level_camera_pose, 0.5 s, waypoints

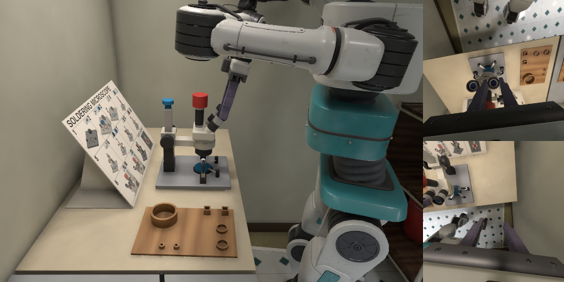R 123 217 1081, 0 100 -1, 24 1 97, 58. L 46 298 817, -23 97 0, 0 0 -100, 33. Base. Camera 535, 1 43 90, 100 -3 0
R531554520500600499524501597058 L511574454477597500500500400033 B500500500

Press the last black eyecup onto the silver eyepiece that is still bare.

L511575454477597500500500400044
